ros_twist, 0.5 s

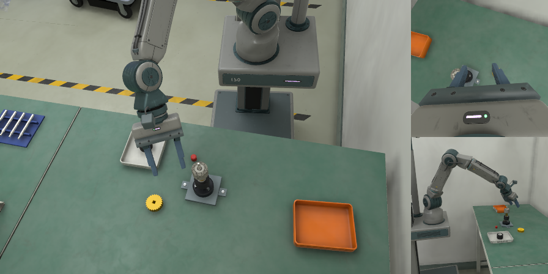R 633 -197 985, 57 22 -79, 35 -94 -1, 58. Camera 994 -3 1702, -53 -13 -84, -11 99 -8

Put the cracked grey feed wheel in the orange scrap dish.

twist: {linear: {x: -0.050, y: 0.119, z: -0.063}, angular: {x: -0.01, y: 0.01, z: 0.07}}
gripper: {position: 0.058}
